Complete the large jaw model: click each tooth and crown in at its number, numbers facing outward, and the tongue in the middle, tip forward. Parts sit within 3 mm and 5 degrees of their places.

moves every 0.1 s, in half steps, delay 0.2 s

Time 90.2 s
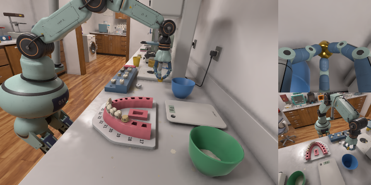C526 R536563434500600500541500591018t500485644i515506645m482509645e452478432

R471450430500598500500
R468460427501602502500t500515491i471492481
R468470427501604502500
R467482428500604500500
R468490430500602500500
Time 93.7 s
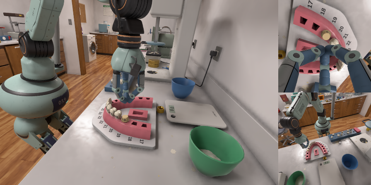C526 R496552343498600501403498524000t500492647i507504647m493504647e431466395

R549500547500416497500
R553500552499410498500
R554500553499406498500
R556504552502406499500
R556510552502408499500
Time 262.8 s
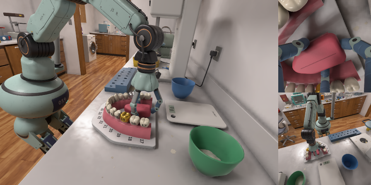C526 R509573360499600499541500409060t500463646i531519645m466521646e442473400

hold
R497492500
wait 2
R499496498t500513497i484491495m517489495
R499500498t500501500i499500500m501500500
Rt500498500i502501500m498501500
R498502501t500496500i503502500m497502500
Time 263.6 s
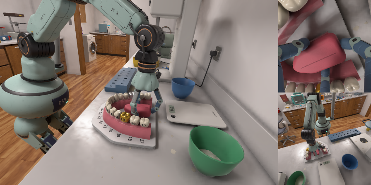C526 R509573360498600499541500409060t500462646i532519645m466521646e442473400

Rt500494500i506503500m495502500
Rt500494500i507504501m494502500
R500498500i505503501m497500500
R500492500i502501501
R500482500
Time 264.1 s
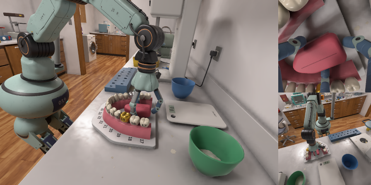C526 R509573360498600499541500409072t500456646i537522646m462524647e442473400

R500472500
R500460500t500500501
R488438505
R472416514
R447406527502500499500
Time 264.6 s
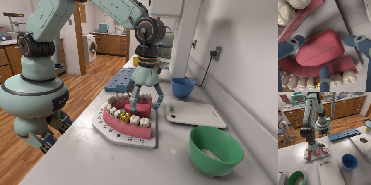C526 R509568360498600499541500409077t500454646i540523647m460524647e440471401

R425410539
R413426546502500499500
R413444546502500499500
R429468538
R450488525
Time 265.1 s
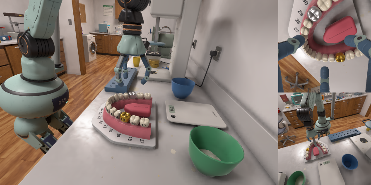C526 R494545368500600499541499409077t500454647i540523647m460524647e423454410

R476500513
R493502504
hold
hold
hold
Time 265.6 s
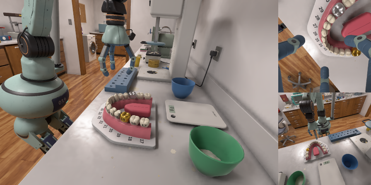C526 R483540374500600500541500409077t500454647i540523647m460524647e413447416

hold
hold
hold
hold
hold
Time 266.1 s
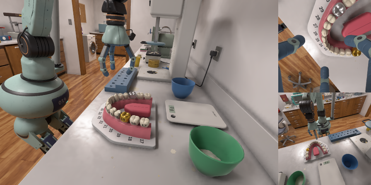C526 R483540374500600500541500409077t500454647i540523647m460524647e413447416

hold
hold
hold
hold
hold
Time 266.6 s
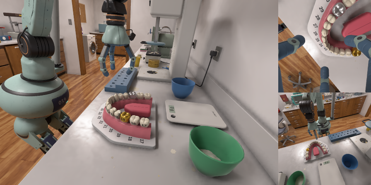C526 R483540374500600500541500409077t500454647i540523647m460524647e413447416

done
